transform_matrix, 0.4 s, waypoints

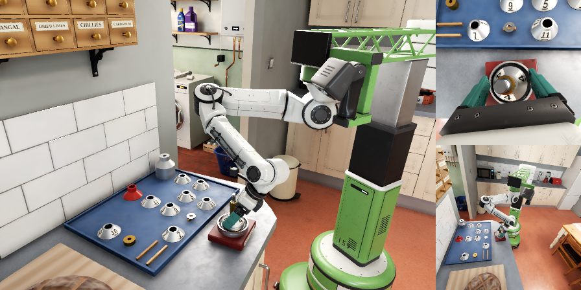R 661 -4 75, 36 -40 -84, -75 -66 0, 83. Base. Camera 1120 692 689, -46 -79 -40, -87 50 1
matrix: 0.557 -0.747 0.362 0.661 -0.628 -0.664 -0.405 -0.004 0.543 -0.002 -0.839 0.075; gripper: 0.083
base: 0.000 0.000 0.000

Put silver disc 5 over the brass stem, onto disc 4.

matrix: 0.557 -0.748 0.362 0.663 -0.629 -0.664 -0.404 -0.015 0.543 -0.003 -0.840 0.133
